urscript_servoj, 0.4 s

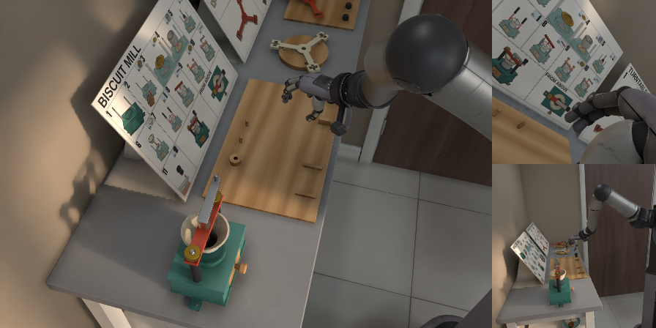R joints 133 26 -69 128 -20 50 46, 195 -587 155, 11 -32 -94, 29 -90 34, 48, tips 13 9 104, 20 70 105, 5 70 105, -9 34 55. Torso joints 848. Base. Camera 668 -31 893, -32 -52 -79, -85 53 -1
servoj([2.3254, 0.4451, -1.2112, 2.2280, -0.3455, 0.8658, 0.8059])
rq_move(102)
set_thumb([0.013, 0.009, 0.104])
set_index([0.020, 0.070, 0.105])
set_middle([0.005, 0.070, 0.105])
set_ring([-0.009, 0.034, 0.055])
set_torso([0.848])
set_base([0.000, 0.000, 0.0000])

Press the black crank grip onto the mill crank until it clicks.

servoj([2.3217, 0.7875, -1.3467, 2.0083, -0.4633, 0.8504, 0.8902])
set_ring([-0.009, 0.034, 0.056])
set_base([0.000, 0.000, -0.0002])
